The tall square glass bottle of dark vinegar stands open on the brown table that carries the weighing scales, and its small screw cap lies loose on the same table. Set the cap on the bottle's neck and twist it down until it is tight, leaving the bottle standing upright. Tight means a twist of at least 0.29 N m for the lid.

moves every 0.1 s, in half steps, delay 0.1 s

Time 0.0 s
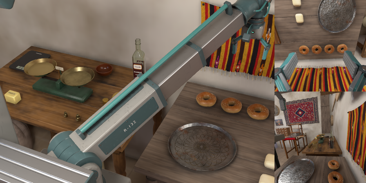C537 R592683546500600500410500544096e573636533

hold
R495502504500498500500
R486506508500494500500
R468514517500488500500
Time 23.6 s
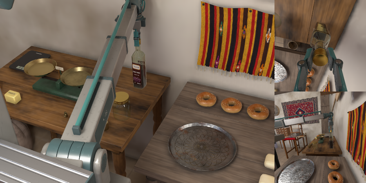C537 R486731668501600500513500599031e481678644

hold
hold
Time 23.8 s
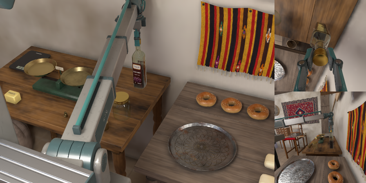C537 R487731668501600500509500600031e481677644

R501506502
R501512502500502500500
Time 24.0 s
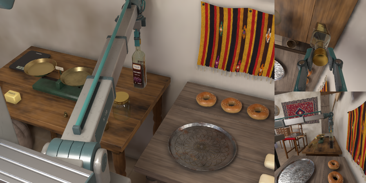C537 R487731668501600500509500600031e481677644

R499516503
R499520503500506500500
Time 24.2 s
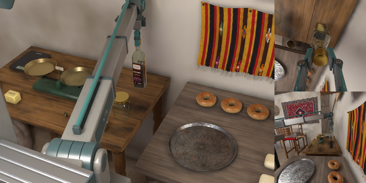C537 R487731668501600500510500600031e481678644

R499520503500508500500
R501522502500514500500
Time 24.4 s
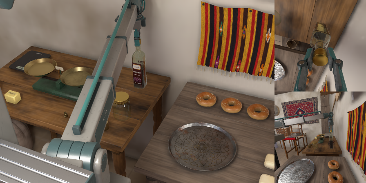C537 R486731668501600500511500599031e481678644

R501524502500514500500
R500524504500514500500
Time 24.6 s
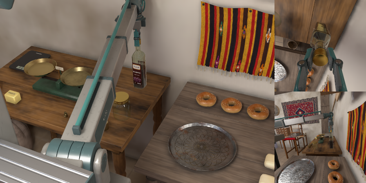C537 R486731668501600500515500599031e481678644

hold
R500524504500510500500
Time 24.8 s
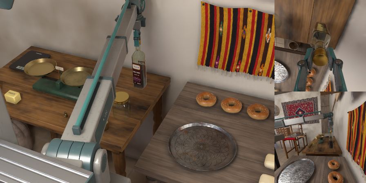C537 R486731668501600500517500598031e481678644

R502524504500510500500
R502524504500510500500
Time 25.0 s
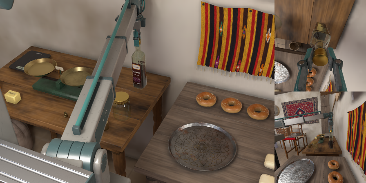C537 R486731668501600500519500598031e481678644

R502524504500508500500
R502524504500508500500
